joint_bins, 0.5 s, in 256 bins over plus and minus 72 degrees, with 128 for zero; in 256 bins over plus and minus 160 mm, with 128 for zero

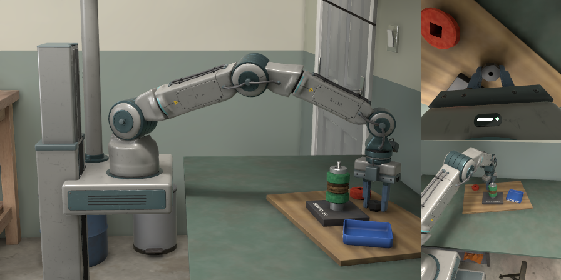R joints 26 63 16 54 -15 65 -63, 712 -220 32, 1 1 -100, 77 -63 0, 38. Torso joints 480. Base. Camera 193 -1747 549, 5 98 -22, 100 -5 0

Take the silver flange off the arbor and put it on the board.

128 128 128 128 128 128 128 138 128 128 128 128
